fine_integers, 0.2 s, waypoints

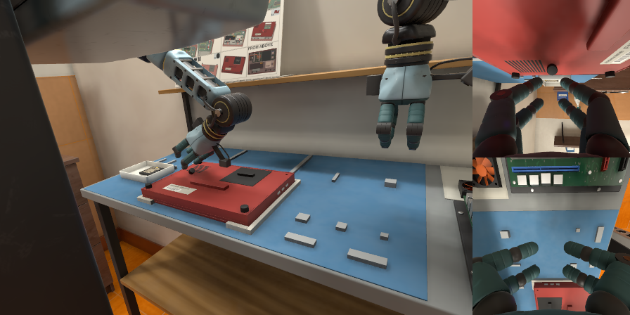R 370 -227 929, 0 0 -100, -100 0 0, 30, tips 19 -23 109, 19 23 109, -19 23 109, -19 -23 109. L 341 257 880, 6 81 -59, -100 8 0, 25, tips 18 21 131, 19 -20 131, -19 -20 131, -19 20 131. Base. Camera -114 -250 1073, 76 57 -30, 57 -81 -11
36953,-22685,92925,-22184,22157,12,2986,1856,-2308,10861,1857,2298,10882,-1857,2322,10852,-1857,-2350,10890,34140,25740,87969,-15832,17070,8043,2468,1818,2054,13127,1857,-2035,13057,-1857,-1985,13092,-1857,1956,13082,0,0,0

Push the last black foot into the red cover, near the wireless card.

36956,-22693,92919,-22186,22159,7,2988,1856,-2242,10810,1857,2334,10836,-1857,2299,10840,-1857,-2359,10838,34116,25565,87137,-15615,17218,7948,2451,1816,2098,13123,1857,-2024,13063,-1857,-1995,13087,-1857,1937,13083,-11,0,0
